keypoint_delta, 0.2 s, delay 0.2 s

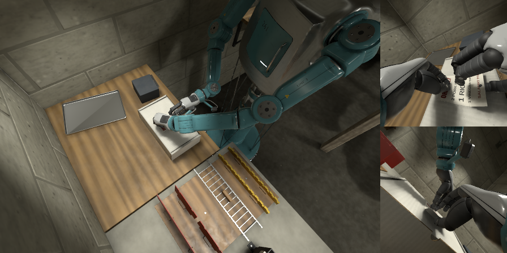R -21 791 497, -64 70 -30, -56 -70 -44, 29, tips 15 24 123, 20 69 125, 4 67 125. L -77 803 456, -7 97 24, 95 14 -30, 0, tips 15 -43 125, 21 -54 125, 4 -48 124. Base. Camera 899, 6 87 49, 100 -6 0

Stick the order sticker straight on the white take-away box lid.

R490496497522517509503504494t501489500i501502501m500503500 L501506499506501498498500500t500496499i500502499m500500501 B500500500
